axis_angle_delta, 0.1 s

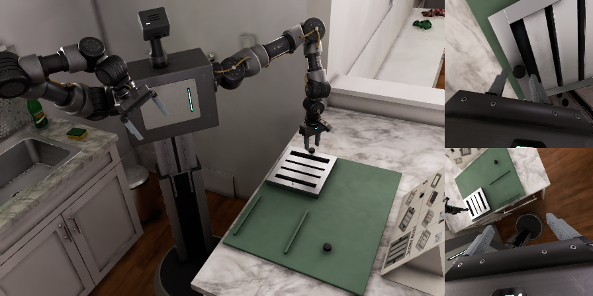R 311 -83 510, 22 38 -90, 53 -82 -22, 110. L 110 597 85, 0 0 -100, 17 -99 0, 46. Base. Camera 1426 -111 1184, -79 18 -59, 28 95 -10

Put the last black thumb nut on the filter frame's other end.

right position: 0.0 0.0 0.0
left position: 0.0 0.0 0.7
base: 0.0 0.0 0.0
